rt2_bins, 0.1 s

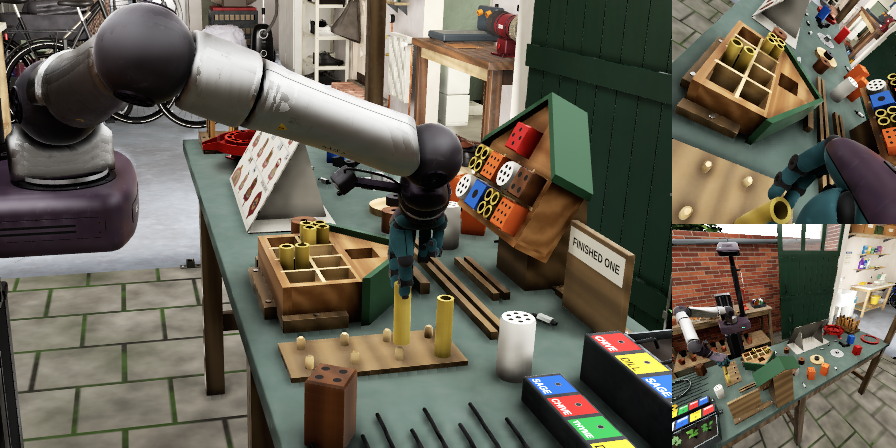R 508 -156 123, 0 0 -100, 23 97 0, 17, tips 14 29 124, 24 60 126, 6 61 125, -10 40 62, -21 40 56. Base. Camera 158 -1192 561, 23 92 -31, 97 -23 2

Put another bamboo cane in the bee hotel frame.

0 124 136 143 128 128 132 250 128 128 128 128 128 128 128 128 128 128 128 127 128 128 128 128 128 128
